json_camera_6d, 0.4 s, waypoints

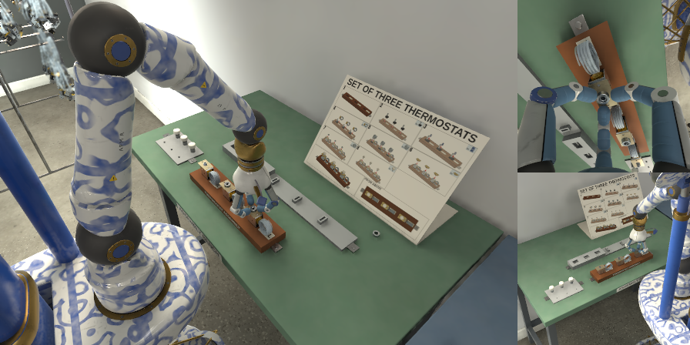R -15 94 883, 2 76 65, -97 -15 21, 22, tips 0 -19 132, 17 9 132, -16 10 132. Base. Camera 1559, -2 -76 -65
{"arm": {"position": [-0.015, 0.094, 0.883], "rotation": [-0.257, 0.631, -0.732, -0.966, -0.154, 0.206], "gripper": 0.022, "thumb": [0.000, -0.019, 0.132], "index": [0.017, 0.009, 0.132], "middle": [-0.016, 0.010, 0.132]}, "base": [0.000, 0.000, 0.000]}

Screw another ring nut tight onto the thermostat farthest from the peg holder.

{"arm": {"position": [-0.016, 0.097, 0.884], "rotation": [0.398, 0.593, -0.700, -0.917, 0.274, -0.289], "gripper": 0.022, "thumb": [0.000, -0.018, 0.132], "index": [0.016, 0.008, 0.132], "middle": [-0.016, 0.010, 0.132]}, "base": [0.000, 0.000, 0.000]}
